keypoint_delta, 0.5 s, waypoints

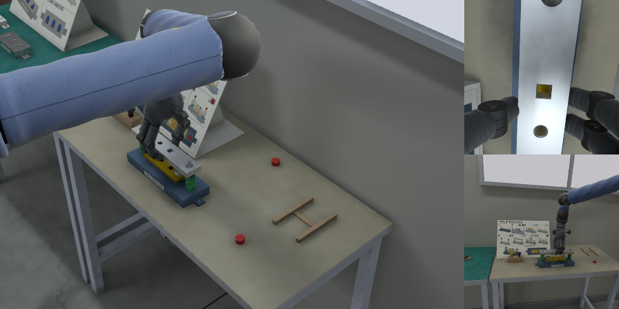R -177 1112 1415, -4 100 3, -75 -1 -66, 42, tips 0 -32 176, 15 33 178, -15 32 178. Base. Camera 1221, 0 63 78, 100 0 0

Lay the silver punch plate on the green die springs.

R500511500487500491510500511t500521494i500484496m500483495 B500500500
